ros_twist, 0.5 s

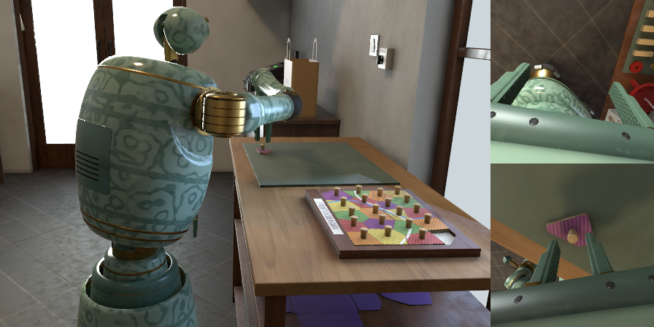R 589 55 863, 0 0 -100, 18 -98 0, 36. L 348 255 491, -1 0 -100, 65 -76 0, 110. Base. Camera -627 -1061 1243, 68 68 -28, 71 -71 2

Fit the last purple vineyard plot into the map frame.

right_twist: {linear: {x: 0.002, y: 0.000, z: -0.001}, angular: {x: 0.00, y: 0.00, z: 0.00}}
right_gripper: {position: 0.036}
left_twist: {linear: {x: 0.000, y: 0.000, z: 0.000}, angular: {x: 0.00, y: 0.00, z: 0.00}}
left_gripper: {position: 0.110}
cmd_vel: {linear: {x: 0.000, y: 0.000}, angular: {z: 0.000}}
